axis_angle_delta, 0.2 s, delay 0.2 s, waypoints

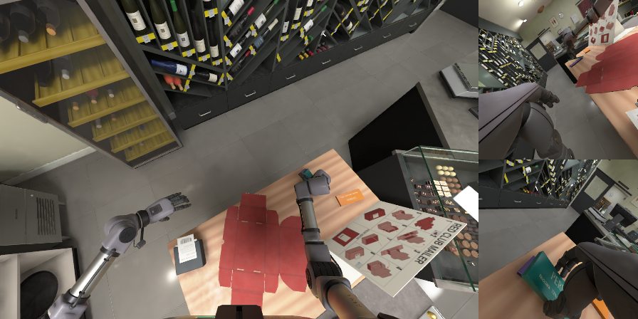R 468 -397 946, 0 0 -100, 67 -74 0, 52, tips 15 11 124, 23 80 125, 5 76 125, -12 43 55, -28 40 51. L 300 281 1027, 14 -20 -97, -56 80 -24, 96, tips 15 12 123, 26 -105 124, 5 -106 125, -16 -106 122, -40 -102 103. Base. Head 0 66. Camera 219 0 1785, 41 0 -91, 0 -100 0

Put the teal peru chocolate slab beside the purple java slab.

right position: 1.2 -0.3 -1.0; rotation: 0.00 0.00 -1.00 8.5; gripper: 3.7; thumb: 0.1 1.3 -0.1; index: -0.1 -0.8 -0.1; middle: 0.0 -0.4 -0.1; ring: 0.0 0.0 0.0; little: 0.0 -0.1 0.0
left position: 0.1 0.0 0.0; rotation: 0.03 0.47 0.88 0.5
base: 0.0 0.0 0.0
head: -0.1 0.0
